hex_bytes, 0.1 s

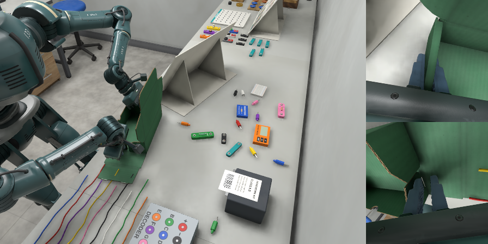R -220 729 643, -6 90 42, -20 40 -89, 13. L -135 735 860, 61 78 -12, -21 1 -98, 9. Base. Camera 1558, 0 68 73, 100 0 0

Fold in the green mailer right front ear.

7D573384E77B7D680DE0A800800800800800800F0A800800800
